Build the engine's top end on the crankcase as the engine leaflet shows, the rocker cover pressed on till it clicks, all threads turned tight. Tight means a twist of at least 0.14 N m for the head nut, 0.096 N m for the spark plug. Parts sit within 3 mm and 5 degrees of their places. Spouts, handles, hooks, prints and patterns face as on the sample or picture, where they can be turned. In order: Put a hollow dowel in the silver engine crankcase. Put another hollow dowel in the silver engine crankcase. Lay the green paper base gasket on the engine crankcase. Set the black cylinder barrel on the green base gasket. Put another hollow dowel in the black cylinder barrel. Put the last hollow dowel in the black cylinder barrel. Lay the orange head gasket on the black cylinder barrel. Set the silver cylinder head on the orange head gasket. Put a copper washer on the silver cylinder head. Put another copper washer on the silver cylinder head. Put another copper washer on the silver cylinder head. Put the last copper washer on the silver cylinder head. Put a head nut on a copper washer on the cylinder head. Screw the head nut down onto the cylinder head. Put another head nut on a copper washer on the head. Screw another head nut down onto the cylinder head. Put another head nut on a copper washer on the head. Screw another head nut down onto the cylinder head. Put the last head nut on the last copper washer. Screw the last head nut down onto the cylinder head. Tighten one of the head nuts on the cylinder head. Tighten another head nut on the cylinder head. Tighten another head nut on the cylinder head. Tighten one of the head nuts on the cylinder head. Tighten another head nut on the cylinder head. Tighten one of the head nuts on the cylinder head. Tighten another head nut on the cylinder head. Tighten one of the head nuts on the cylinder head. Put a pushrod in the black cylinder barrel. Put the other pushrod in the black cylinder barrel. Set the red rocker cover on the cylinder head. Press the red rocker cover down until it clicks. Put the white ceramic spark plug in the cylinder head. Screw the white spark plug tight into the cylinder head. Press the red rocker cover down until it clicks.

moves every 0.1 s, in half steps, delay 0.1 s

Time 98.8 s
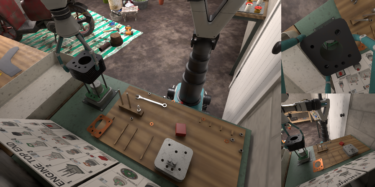C551 R429607379500600499501499400132t500428699i562536700m436537700e436556469

R504494502t498540499i461474497m548466495
R505492503t498542499i460474497m549465495
R505492503t498541499m550465494
R505492503t498540499i461474497m546467496
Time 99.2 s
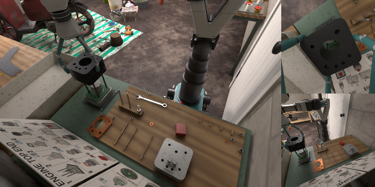C551 R429608379500600499501499400132t500429699i562536700m436537700e436556469

R504492505t498540499
R503492504t498539499i462475497m545468496
R504492502t498539499
R504492500t498539499i463475497
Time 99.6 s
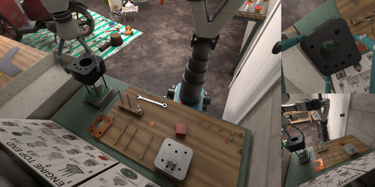C551 R429609379500600499501499400132t500429699i562536700m436537700e436556469

R504494500t498538500i464476498m544468497
R504494500t498538500m543469497
Rt498538500i465476498m544468496
Rt498540499i462475497m549465494
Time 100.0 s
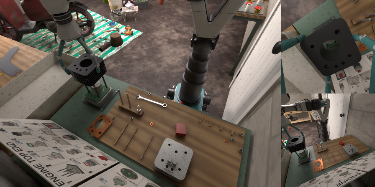C551 R429610379500600499501499400132t500429699i562536700m436537700e436557469

Rt498541499i461474497m550465494
Rt498541499m548466495
Rt498540499i462475497m545467495
Rt498539499i463475497m545467496
R505494503t498539499m544468496
R505506503t498538500i465476498
R505522503t498538500m543468497
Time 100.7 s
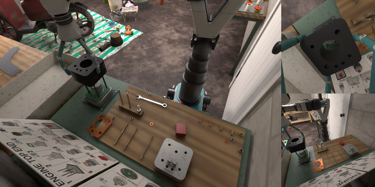C551 R429611379500600499501499400132t500429699i562536700m436537700e436557469

R504532502t498538500i465477498
R504538502t498539500i463476498m548466495
R505540503t498541499i462475497m550465494
R505542503t498541499i461474497m550464494
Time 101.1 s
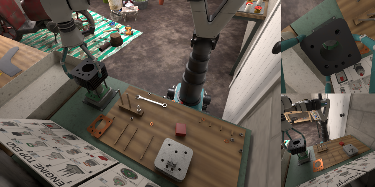C551 R429618379500600500501500400132t500429699i562536700m436537700e436557470

R505542503t498542499m549465494
R504542502498500499500t498541499i462475497m546466495
R505542503t498540499i463475497
R504542502t498540500m545467496
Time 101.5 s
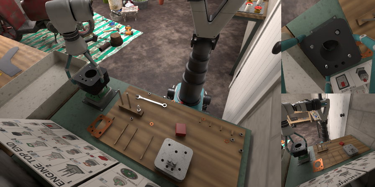C551 R429627379500600499501499400132t500429699i562536700m436537700e436558471

R505542503t498539500i464476498m544467496
R505538503t498539499
R505528503t498542499i462475497m550464494
R504520500t498543499i461474497m552463494
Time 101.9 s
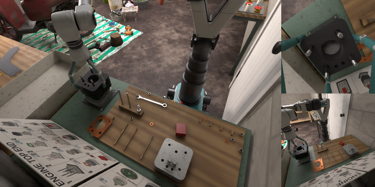C551 R429636379501600499501499400132t500429699i562536700m436537700e436559472

R506514501t498542499m547466495
R506508501t498541499i462475497
Rt498542499m548465495
Rt498541499m547466495
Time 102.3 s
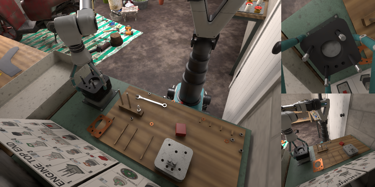C551 R429639379500600499501499400132t500429699i562535700m436537700e436559471

Rt498541499i463476497m546466495
Rt498540499i464476498m545467496
R505490503t498539499
R505496503500500500500t498530500i473482499m534475499
Rt499510501i491494501m511492501
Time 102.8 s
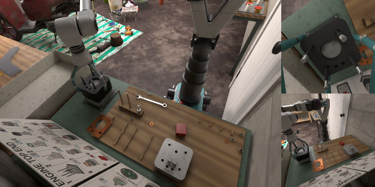C551 R429640379501600499502499400132t500429699i562536700m436537700e436559471

Rt500499500i501500500m499500500
Rt500495500i505501500m496503500
Rt500494500i506501500
Rt500493500i506503500m496503500
